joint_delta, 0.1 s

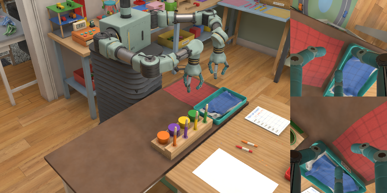R joints 88 10 -85 89 -137 123 114, 496 -10 118, 4 -7 -100, -21 97 -8, 55, tips 0 -36 147, 31 18 147, -31 18 147. L joints 94 38 -95 94 -125 107 69, 537 214 117, 5 6 -100, 67 74 8, 56, tips 0 36 147, 31 -18 147, -31 -18 147. Torso joints 262. Base. Camera 1139 -1188 1009, -52 62 -59, 77 63 -1

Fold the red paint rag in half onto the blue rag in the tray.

R477504516584492540616500t500500500i500500500m500500500 L491543511590488533624499t500500500i500500500m500500500
